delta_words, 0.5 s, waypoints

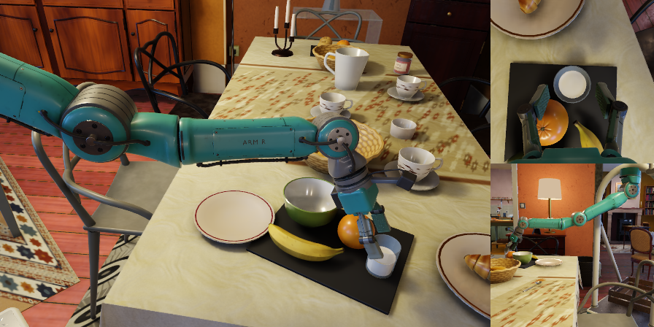R 270 515 537, 46 85 -23, -45 0 -89, 70. Camera 595, 1 54 84, 100 -2 0

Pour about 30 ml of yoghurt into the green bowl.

R right 11 down 17 near 6 tipright 1
